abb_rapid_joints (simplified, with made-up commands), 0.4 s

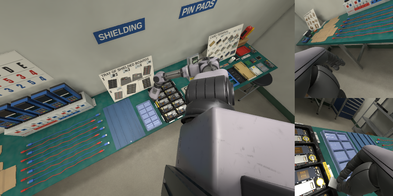R joints -36 55 99 95 -55 -95, 196 -431 49, -1 1 -100, 19 98 0, 0, tips 14 40 125, 21 53 126, 5 44 65, -12 42 57, -28 40 52. L joints -43 43 134 9 -52 37, 299 360 194, 0 0 -100, -100 0 0, 96, tips 15 12 123, 26 -105 124, 5 -106 125, -16 -106 122, -40 -102 103. Torso joints 614. Base. Head -76 66. Camera 175 -58 900, 10 -40 -91, -97 -24 0
T_ROB_R: MoveAbsJ [-35.5,54.8,98.7,94.5,-55.3,-95.0], v10, fine, tool0;
T_ROB_R: g_MoveTo 0.0;
T_ROB_R: Set_thumb [14.3,40.0,125.1];
T_ROB_R: Set_index [20.9,53.3,126.3];
T_ROB_R: Set_middle [5.0,44.1,64.7];
T_ROB_R: Set_ring [-11.7,41.9,57.2];
T_ROB_R: Set_little [-27.6,39.7,51.6];
T_ROB_L: MoveAbsJ [-42.8,42.7,134.4,8.8,-52.2,36.9], v10, fine, tool0;
T_ROB_L: g_MoveTo 96.0;
T_ROB_L: Set_thumb [15.0,12.0,123.1];
T_ROB_L: Set_index [25.9,-105.5,124.4];
T_ROB_L: Set_middle [5.0,-106.2,125.3];
T_ROB_L: Set_ring [-16.1,-106.3,121.7];
T_ROB_L: Set_little [-39.7,-102.0,103.2];
Set_torso [613.8];
Set_base [0.0,0.0,0.0];
Set_head [-76.0,65.8];

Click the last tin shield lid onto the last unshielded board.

T_ROB_R: MoveAbsJ [-38.0,57.5,96.4,98.0,-58.8,-106.2], v100, fine, tool0;
T_ROB_R: Set_thumb [15.7,49.4,122.2];
T_ROB_R: Set_index [19.9,45.0,123.2];
T_ROB_R: Set_middle [5.0,44.1,65.2];
T_ROB_R: Set_ring [-11.4,41.1,58.0];
T_ROB_R: Set_little [-27.4,39.8,51.6];
T_ROB_L: MoveAbsJ [-42.8,42.6,134.4,8.8,-52.3,36.8], v10, fine, tool0;
Set_base [-0.1,0.2,0.0];
Set_head [-75.9,65.8];
